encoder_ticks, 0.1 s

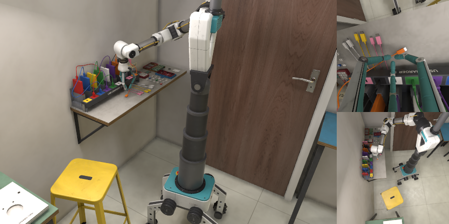R joints 56 38 -83 101 56 -90 26, 531 -200 874, 0 -18 -98, 79 61 -11, 13, tips 0 -13 199, 11 6 200, -11 7 200. Torso joints 519. Base. Camera -279 1321 1737, 27 -81 -52, -94 -34 4
2680,2484,1101,3197,2683,1024,2341,13,0,-13,199,11,6,200,-11,7,200,519,0,0,2048

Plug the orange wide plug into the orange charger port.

2645,2513,1164,3194,2714,1063,2501,13,0,-13,199,11,6,200,-12,7,200,519,0,0,2048
